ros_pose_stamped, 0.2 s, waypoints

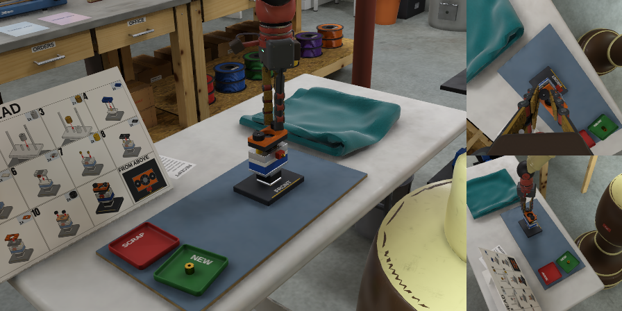R 549 -327 165, 1 1 -100, -73 68 0, 23. Camera 4 551 631, 53 -70 -47, -81 -58 -6
pose: {position: {x: 0.5486, y: -0.3274, z: 0.1647}, orientation: {x: -0.401, y: 0.916, z: 0.004, w: 0.004}}
gripper: {position: 0.0231}

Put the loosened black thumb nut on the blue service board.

pose: {position: {x: 0.5484, y: -0.3274, z: 0.1655}, orientation: {x: -0.431, y: 0.902, z: 0.000, w: 0.005}}
gripper: {position: 0.0173}
